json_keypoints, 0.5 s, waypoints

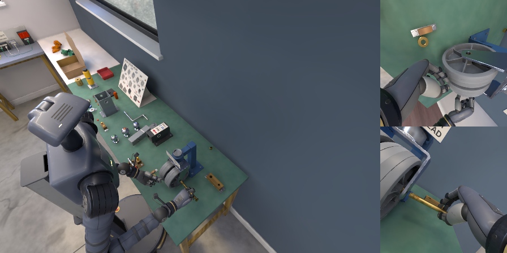R 435 -225 86, 65 12 -75, 74 9 66, 7, tips 14 35 125, 24 57 125, 6 57 125, -10 43 56, -22 42 51. L 310 -64 98, 64 -77 0, -20 -16 97, 3, tips 15 -38 124, 24 -56 125, 6 -56 125, -10 -40 66, -21 -39 60. Base. Camera 235 -603 1178, 32 57 -76, 86 -50 -2
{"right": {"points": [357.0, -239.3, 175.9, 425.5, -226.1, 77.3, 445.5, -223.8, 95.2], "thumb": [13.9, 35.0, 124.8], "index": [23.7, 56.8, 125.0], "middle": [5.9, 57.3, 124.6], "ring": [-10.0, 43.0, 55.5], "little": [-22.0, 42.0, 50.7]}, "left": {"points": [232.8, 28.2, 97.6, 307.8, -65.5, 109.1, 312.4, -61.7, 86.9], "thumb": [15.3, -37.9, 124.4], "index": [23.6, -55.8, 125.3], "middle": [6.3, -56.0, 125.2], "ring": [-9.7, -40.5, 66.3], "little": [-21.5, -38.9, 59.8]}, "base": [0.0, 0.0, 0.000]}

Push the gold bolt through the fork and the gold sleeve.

{"right": {"points": [353.7, -230.2, 176.6, 425.5, -214.7, 81.2, 440.2, -213.0, 94.6], "thumb": [15.5, 51.9, 119.3], "index": [22.5, 50.3, 122.7], "middle": [5.4, 49.2, 120.8], "ring": [-10.2, 42.8, 55.6], "little": [-21.4, 41.5, 51.2]}, "left": {"points": [232.8, 28.4, 97.3, 307.6, -65.4, 109.3, 312.4, -61.5, 86.2], "thumb": [15.4, -38.0, 124.4], "index": [23.7, -56.2, 124.9], "middle": [6.4, -56.2, 125.2], "ring": [-9.8, -40.1, 66.1], "little": [-21.3, -38.9, 60.1]}}
